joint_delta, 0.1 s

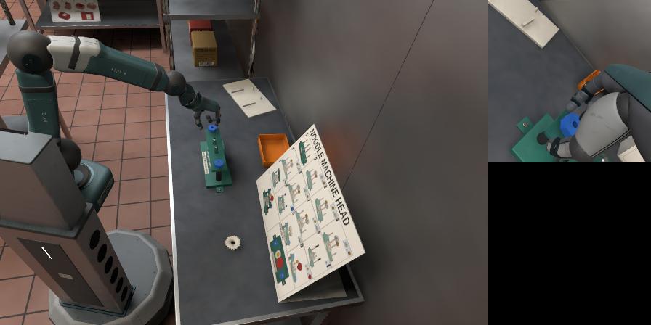R joints 58 1 119 22 0, 326 -403 110, 0 0 -100, 52 -85 0, 26, tips 15 19 124, 15 78 126, 6 44 74. Torso joints 505. Base. Camera -544 -612 883, 68 5 -73, 15 -99 7

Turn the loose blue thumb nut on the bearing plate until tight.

R514502498500500499t500500500i500497499m500500500 B500500500
